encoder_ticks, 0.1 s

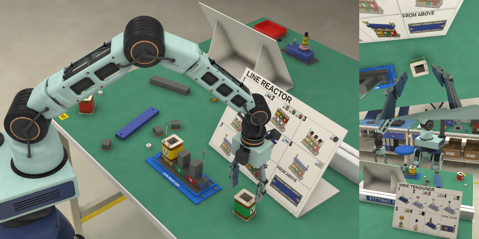R joints 27 49 6 85 -6 47 -39, 554 -226 101, 0 0 -100, 33 -94 0, 78. Torso joints 411. Base. Camera -105 -1092 1165, 36 71 -61, 89 -45 0
2358,2605,2114,3011,1980,2581,1608,78,411,0,0,2048

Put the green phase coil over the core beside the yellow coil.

2350,2636,2106,3013,1973,2543,1616,78,411,0,0,2048
